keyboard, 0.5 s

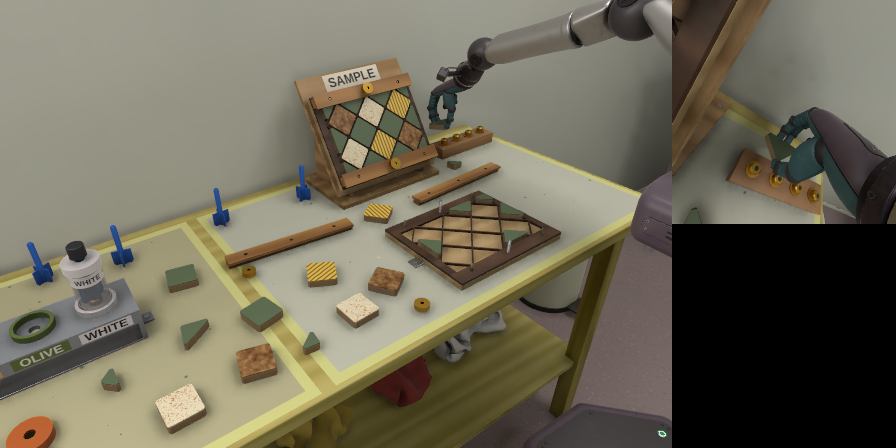R 276 528 1353, 0 100 1, -50 -1 87, 30, tips 15 24 124, 23 69 126, 7 70 126, -11 42 56, -22 42 51. Base. Camera 610, -2 53 84, 100 4 0

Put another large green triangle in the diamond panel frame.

> d23 r5 s127 q1 x15
